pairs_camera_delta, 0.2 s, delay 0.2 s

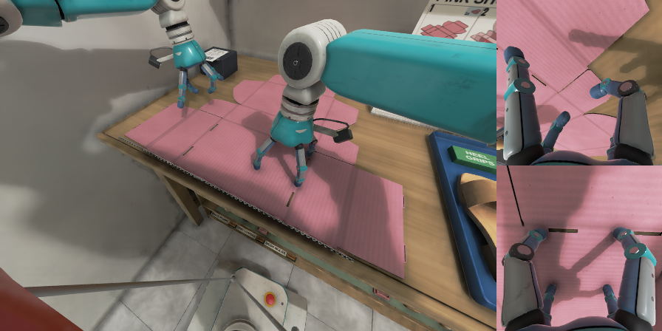R 85 -15 390, 0 62 78, -95 23 -19, 119, tips 0 -66 123, 67 0 122, 0 66 123, -65 0 123. L -133 -217 495, 22 70 68, -84 -22 50, 43, tips 0 28 111, 92 0 112, 0 -28 111, -92 0 112. Base. Head 22 51. Camera 307, 0 -63 -78

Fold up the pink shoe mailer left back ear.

R: position x=+2 y=+13 z=+12 rotation rx=-0.1 ry=+0.2 rz=+0.0 grip=-3 thumb thumb_x=+0 thumb_y=+2 thumb_z=+1 index index_x=-4 index_y=+0 index_z=+1 middle middle_x=+0 middle_y=-3 middle_z=+1 ring ring_x=+2 ring_y=+0 ring_z=+1 | L: position x=-1 y=+4 z=+22 rotation rx=+0.0 ry=+0.0 rz=+0.0 grip=+1 thumb thumb_x=+0 thumb_y=+0 thumb_z=+0 index index_x=+2 index_y=+0 index_z=-2 middle middle_x=+0 middle_y=+0 middle_z=+0 ring ring_x=-4 ring_y=+0 ring_z=-4 | base forward=+0 left=+0 turn_left=+0.0 | head pan=-0.2 tilt=+0.0
